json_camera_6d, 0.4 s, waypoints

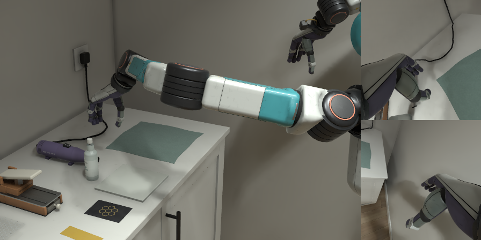R 376 -174 1549, -1 92 39, -34 -37 86, 93, tips 15 -10 122, 21 103 119, 4 105 123, -13 105 119, -28 101 98. L -220 2 1511, -1 92 39, 91 17 -38, 52, tips 15 -14 122, 21 -81 123, 4 -81 123, -12 -81 120, -28 -83 106. Camera 1565, 1 -92 -39
{"right": {"position": [0.376, -0.174, 1.549], "rotation": [-0.940, 0.128, -0.316, -0.341, -0.373, 0.863], "gripper": 0.093, "thumb": [0.015, -0.010, 0.122], "index": [0.021, 0.103, 0.119], "middle": [0.004, 0.105, 0.123], "ring": [-0.013, 0.105, 0.119], "little": [-0.028, 0.101, 0.098]}, "left": {"position": [-0.220, 0.002, 1.511], "rotation": [0.416, -0.349, 0.840, 0.909, 0.168, -0.381], "gripper": 0.052, "thumb": [0.015, -0.014, 0.122], "index": [0.021, -0.081, 0.123], "middle": [0.004, -0.081, 0.123], "ring": [-0.012, -0.081, 0.120], "little": [-0.028, -0.083, 0.106]}}

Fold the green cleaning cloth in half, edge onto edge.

{"right": {"position": [0.377, -0.175, 1.549], "rotation": [-0.940, 0.127, -0.315, -0.340, -0.374, 0.863], "gripper": 0.093, "thumb": [0.015, -0.010, 0.122], "index": [0.021, 0.103, 0.119], "middle": [0.004, 0.105, 0.123], "ring": [-0.013, 0.105, 0.119], "little": [-0.028, 0.101, 0.098]}, "left": {"position": [-0.213, 0.039, 1.568], "rotation": [0.411, -0.355, 0.840, 0.912, 0.169, -0.375], "gripper": 0.053, "thumb": [0.015, -0.015, 0.122], "index": [0.021, -0.079, 0.123], "middle": [0.004, -0.080, 0.123], "ring": [-0.012, -0.080, 0.120], "little": [-0.028, -0.083, 0.106]}}
